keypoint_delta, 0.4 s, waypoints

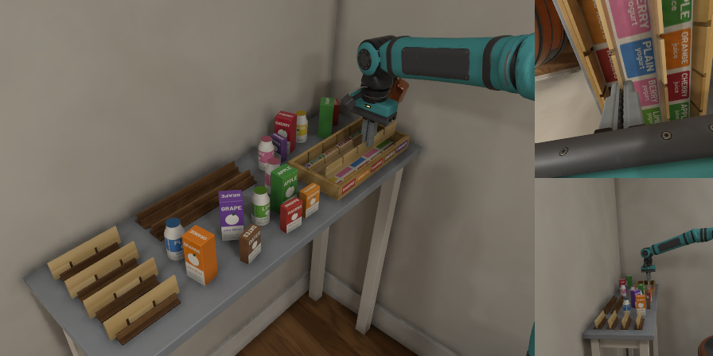R 258 613 1024, 0 100 0, -73 0 68, 3. Camera 685, 0 58 81, 100 0 0

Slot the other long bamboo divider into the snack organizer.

R501526500495500503501500497
